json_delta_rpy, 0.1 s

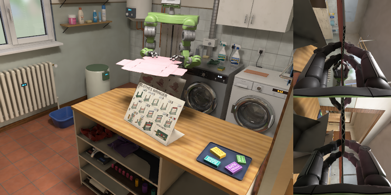R 516 6 1193, 76 64 7, -10 1 99, 0, tips 19 -6 146, 18 6 146, -18 6 145, -18 -7 145. L 531 168 1194, 71 -70 8, -10 1 99, 0, tips 18 6 146, 18 -7 146, -18 -6 146, -18 6 146. Base. Camera 2382 608 1739, -85 -30 -43, -35 94 4

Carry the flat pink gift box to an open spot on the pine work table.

{"base": {"forward": -1.7, "left": -25.1, "turn_left": 1.5}}
